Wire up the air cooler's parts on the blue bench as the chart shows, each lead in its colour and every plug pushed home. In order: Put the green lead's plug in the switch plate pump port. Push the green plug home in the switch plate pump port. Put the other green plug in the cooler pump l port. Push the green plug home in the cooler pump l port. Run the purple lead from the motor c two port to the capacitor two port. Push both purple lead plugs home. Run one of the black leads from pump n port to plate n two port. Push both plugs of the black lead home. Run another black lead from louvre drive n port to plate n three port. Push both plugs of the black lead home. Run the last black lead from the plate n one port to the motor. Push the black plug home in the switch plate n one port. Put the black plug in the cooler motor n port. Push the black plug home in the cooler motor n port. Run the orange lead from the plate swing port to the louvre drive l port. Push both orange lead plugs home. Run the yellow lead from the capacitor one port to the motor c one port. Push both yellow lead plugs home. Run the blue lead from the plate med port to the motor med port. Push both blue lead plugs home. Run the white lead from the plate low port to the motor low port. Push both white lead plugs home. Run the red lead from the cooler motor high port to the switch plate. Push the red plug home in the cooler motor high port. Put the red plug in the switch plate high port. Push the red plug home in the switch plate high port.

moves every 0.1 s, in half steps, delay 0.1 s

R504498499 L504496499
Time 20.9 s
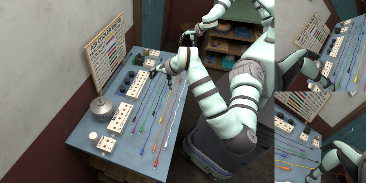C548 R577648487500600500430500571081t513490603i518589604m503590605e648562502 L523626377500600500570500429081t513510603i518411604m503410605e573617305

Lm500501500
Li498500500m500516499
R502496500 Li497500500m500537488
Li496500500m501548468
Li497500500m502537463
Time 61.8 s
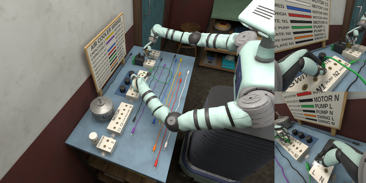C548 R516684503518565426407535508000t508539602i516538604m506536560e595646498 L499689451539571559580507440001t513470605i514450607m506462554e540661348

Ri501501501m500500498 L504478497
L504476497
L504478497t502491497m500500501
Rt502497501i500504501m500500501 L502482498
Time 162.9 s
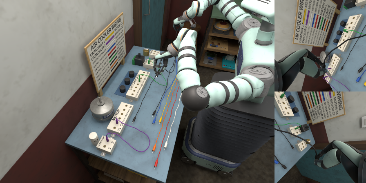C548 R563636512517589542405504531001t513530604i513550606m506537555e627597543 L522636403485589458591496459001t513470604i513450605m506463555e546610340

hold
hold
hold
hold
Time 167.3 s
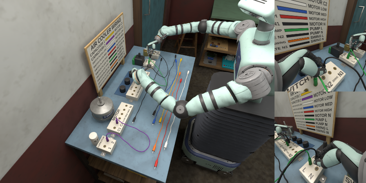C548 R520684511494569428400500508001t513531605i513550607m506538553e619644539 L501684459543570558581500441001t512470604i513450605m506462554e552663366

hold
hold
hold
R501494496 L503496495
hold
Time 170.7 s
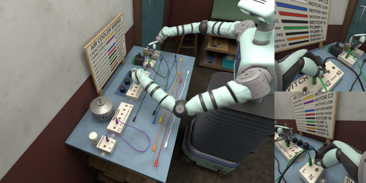C548 R521684510489569428401493508000t513531605i513550606m505537555e621646540 L501684459546568557580496440001t513470605i513450605m506462554e551662367

R503510495500500498500 L504510497
R503512495 L504514499502500500500
R504510497 L502512500
R502510498 L502508500
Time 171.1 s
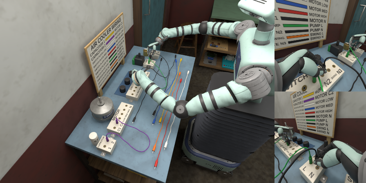C548 R521687510490569428400494508000t513531605i513550606m505537555e621647539 L502687459546567558580496440001t513470605i513450605m506462554e552664367

R502508498 L502506500
R502506498 L502506498
R502504500t500507497i501490497 L502506498
Lt500493498i501507498m500500501
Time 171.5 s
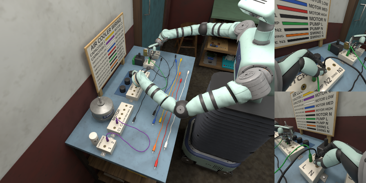C548 R521689510490569428400494508000t513531605i513550606m505537555e621649538 L502689459546568558580496440001t513470605i513450605m506462554e552664367

Lt500492498i501508498
Lt500490497i501509497m499500500
Lt501489496i502510496
Lt501487495i502512495m500500499
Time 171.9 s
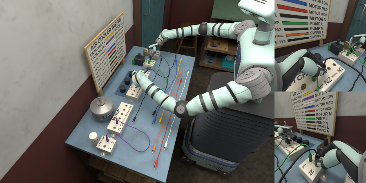C548 R521689510490569428401494508000t513530604i513550606m505537555e621649538 L502689459546568558580496441001t513470605i513451605m505462553e552664367

L502492498t501486495i502513496
L502486498
Rt501509498 L502480498t501488496i502511497
Rt501511497i502490497m500501499 L502476500t501492498i501507498
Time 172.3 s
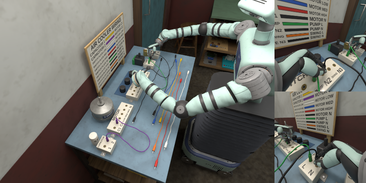C548 R521689510490569428400494508000t513530604i513550606m505537555e621649538 L502688459546568557580496441001t513470604i513451605m506462553e552664367

Rt501509498i501491498 L502476500t501493498i501506498m500500501
Rt501508498i501492498 L502480500
Ri501491497 L502488500t501493498m500500502
Ri502490497 L502494498
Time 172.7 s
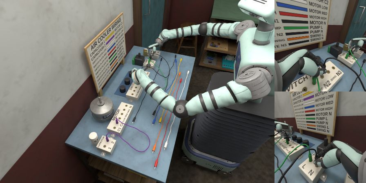C548 R521689510490569428401494508001t513530605i513550607m505538554e621649538 L502684459546567558580496440001t512470605i513450606m506462554e551662367

Ri502491497
hold
Rm500499501
L502504498
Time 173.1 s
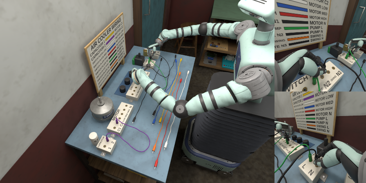C548 R521689510490569428400494508001t513530605i514549606m505538555e621649538 L501684459546567558580496440001t512470605i513450606m506462555e551662366

L502512498
L502514498
L502512498
L502508500
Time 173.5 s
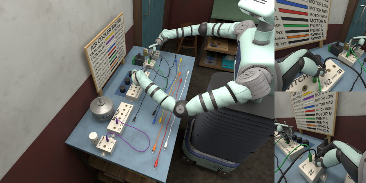C548 R521689510490569428400494508000t513530605i514549606m505537555e621649538 L501687458546567558580496440001t512470605i513450606m506462555e552663367

L502506500
L502506498
L502504498
L502502498
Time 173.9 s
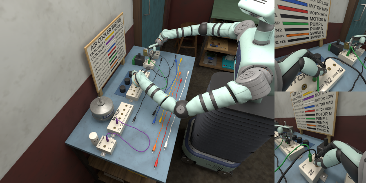C548 R521689510490569428401494508000t513530605i514549606m505537555e621649538 L501689458546567558580496440001t513470605i513450606m506462555e552664367

Lt500492498i501507498
Lt500491497i501508497
Lt501490497i502510497m500500499
Lt501488496i502511496
L502500500t501486495i502513495m500500498
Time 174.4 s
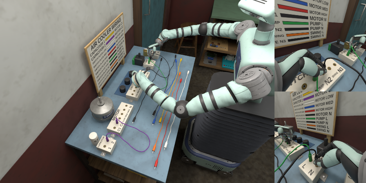C548 R521689510490569428401494508000t513530605i514549606m505537555e621649538 L501689458546568558580496441001t513470605i514450605m506462554e552664367

L502502500
hold
hold
L502500498
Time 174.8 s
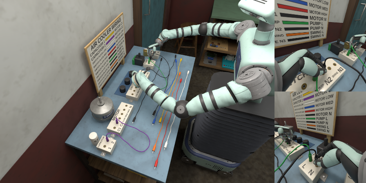C548 R521689510490569428401494508000t513530605i514549606m505537555e621649538 L501689458546567558580496441000t513470605i513451605m506462553e553664368

R500498498
R500500498 L500502498
L500504498
R502502498t501510497 L502504500500500498500
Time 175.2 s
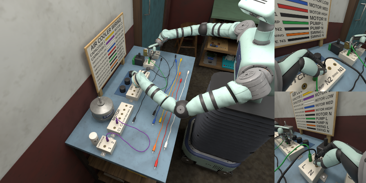C548 R521689510490569428401494508000t513530605i514549606m505537555e621649538 L501690458546567558580496441000t513470605i513451605m506462553e552664368

Rt502511496i501490497m500501499 L502504500
Rt501512496i501489497m500501498
Rt501513496i501488496
Rt501514495i502485495
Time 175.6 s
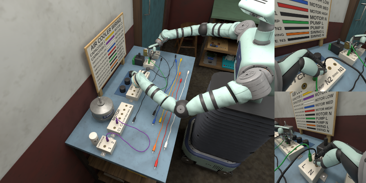C548 R521690510490569428401494508000t514531604i514550607m505538555e621649538 L501690458546567558580495441000t514470605i513451605m506462553e552664368

Rt501515495i502484494m500500499
hold
R500502498
L502504500
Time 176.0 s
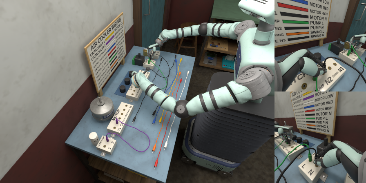C548 R521690510490569428401494508000t514531605i513549606m505538553e621649538 L501690458546567558580495441000t514470605i513451605m506462553e552664368

L502506500
R499504496 L502506498
R500504498 L502506500
R502504500 L502504502
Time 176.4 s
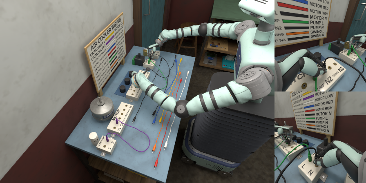C548 R521690510490568428401494508000t515531605i513549606m505538553e620650537 L501690458546567558580495441000t514470605i513451605m506462552e553665368

Rt499514494 L502504500
R502502498
hold
hold
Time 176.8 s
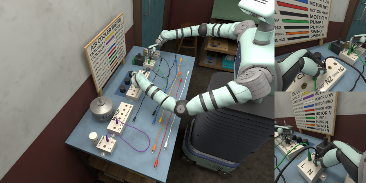C548 R521690510490569428401494508000t515531605i513549606m505538553e620650537 L501691459546567558580495441000t514470605i513451605m506462552e553665368

hold
R501500496t499507498i501492498 Lt500488496i502511496m500500501
R501498496t500500501i500500501 L502500500t499495498i501505498m500500502
R502496498t500499500i500501500 L502498500t499503500i500497500m499501506
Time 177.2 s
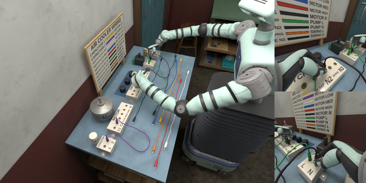C548 R521690510490569428401494508000t514531604i513549606m505538553e620650537 L501691459546567558580495441000t514470605i513451605m506462552e553665368

R502494498500500498500t500498500i500501500 L502496500t498505500i499495500m499501509
R502490498499500496500t500498499i500501499 L504490499501500504500t498505500i499495501m499501509
R501484496501500496500t500498499i499504499 L506484501501502506500t498505499i499496500m500500505
R501480494501500494500t500496499i499509498m500499504 L506480501501502506500i500499500
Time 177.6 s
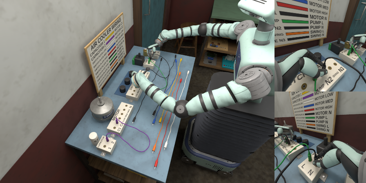C548 R521690510491568428400496508004t514527605i513549607m505538553e620649538 L501690459546568558580496441006t513474605i513447605m505464560e553665368

R503482493501500494500t499495500i499509498m500500504 L506480501502500508500t500501500
R503490495501500496500t499497500i500504499m500499504 L504486499t501499500
Rt499500500i500499500m500498504
R500496500t499501500m500498504
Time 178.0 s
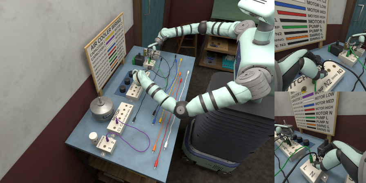C548 R521687509494569428400500508011t514523604i512557605m505537557e619646538 L502687459543570558580500440009t512476604i513446605m505464562e552664367

hold
Rt499502500i500497500m500501504 Lt500498500i500502500
R504494497t500504500i501495500 Lt500496500i500504500
R502494500t500504500i501495500e493492497 L502496500i500505500
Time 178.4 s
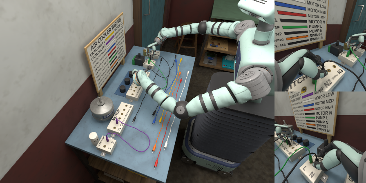C548 R520687509494569428400500508007t513525604i513554605m505536561e619646538 L502687459543569558580500440008t513475604i513446605m505464562e552664367

Rt500504500i501494500e491494496 L500496500t500496500i501505500
Rt500504500i500495500 Lt500497500i501505500
Rt500504500i500495500 Lt500497500i501505500
Rt500504500i501494500 Lt500497500i500505500
